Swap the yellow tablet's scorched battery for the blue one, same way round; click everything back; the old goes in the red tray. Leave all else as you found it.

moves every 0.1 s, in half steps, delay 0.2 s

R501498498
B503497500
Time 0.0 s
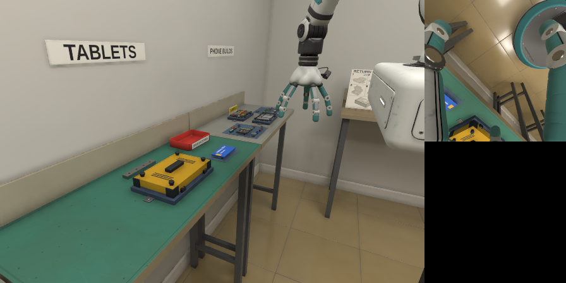C520 R576548458500600500455500411158t500410647i585472647m553573647r447573647l415472647e586405397

B511488500
B522477500
B532467500
B538461500
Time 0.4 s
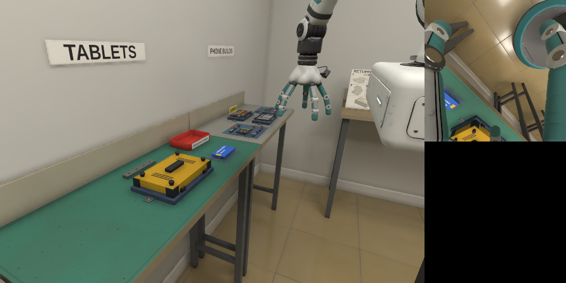C520 R574548463500600500455500411158t500410647i585472647m553573647r447573647l415472647e584405403

B540459500
B538461500
B533466500
B525474500
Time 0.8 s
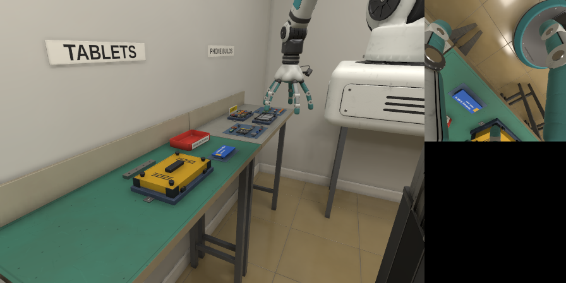C520 R567549488500600500455500411158t500410647i585472647m553573647r447573647l415472647e577405426

B515484500
hold
hold
hold
